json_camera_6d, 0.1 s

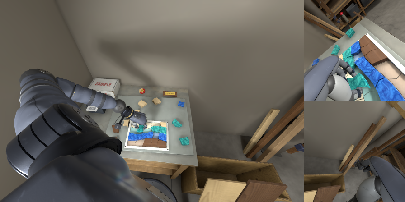R 559 173 244, 0 64 77, 64 -59 49, 96, tips 15 -12 123, 21 106 124, 4 106 125, -13 107 122, -28 104 102. L -69 171 742, 0 64 77, -100 -7 6, 13, tips 15 -27 123, 16 -66 125, 7 -44 63, -10 -41 57, -22 -42 52. Head 40 50. Camera 736, 0 -64 -77
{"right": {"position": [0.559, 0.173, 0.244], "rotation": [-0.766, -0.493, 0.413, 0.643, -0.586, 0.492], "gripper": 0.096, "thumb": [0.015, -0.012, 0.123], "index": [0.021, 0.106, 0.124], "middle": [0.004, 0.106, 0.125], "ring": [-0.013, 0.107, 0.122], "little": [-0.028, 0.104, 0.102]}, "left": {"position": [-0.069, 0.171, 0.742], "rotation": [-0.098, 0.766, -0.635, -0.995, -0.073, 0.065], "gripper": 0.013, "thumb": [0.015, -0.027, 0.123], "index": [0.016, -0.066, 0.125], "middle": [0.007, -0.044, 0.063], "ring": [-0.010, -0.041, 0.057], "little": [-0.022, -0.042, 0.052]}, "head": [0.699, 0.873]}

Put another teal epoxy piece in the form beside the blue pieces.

{"right": {"position": [0.559, 0.173, 0.244], "rotation": [-0.766, -0.493, 0.413, 0.643, -0.586, 0.492], "gripper": 0.096, "thumb": [0.015, -0.012, 0.123], "index": [0.021, 0.106, 0.124], "middle": [0.004, 0.106, 0.125], "ring": [-0.013, 0.107, 0.122], "little": [-0.028, 0.104, 0.102]}, "left": {"position": [-0.074, 0.179, 0.741], "rotation": [-0.141, 0.756, -0.639, -0.990, -0.106, 0.093], "gripper": 0.000, "thumb": [0.017, -0.044, 0.118], "index": [0.018, -0.050, 0.120], "middle": [0.007, -0.045, 0.062], "ring": [-0.011, -0.042, 0.056], "little": [-0.022, -0.042, 0.051]}, "head": [0.698, 0.873]}
